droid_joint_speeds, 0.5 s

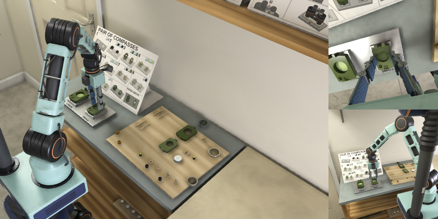R joints -24 29 14 108 -9 46 42, 407 273 73, -1 -1 -100, 4 -100 1, 41. Torso joints 352. Base. Camera -271 -859 1147, 53 54 -65, 72 -69 2

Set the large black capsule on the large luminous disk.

[0.26, -0.22, -0.10, 0.18, 0.04, -0.06, -0.17, 0.55, 0.000, 0.000, 0.000, 0.000]
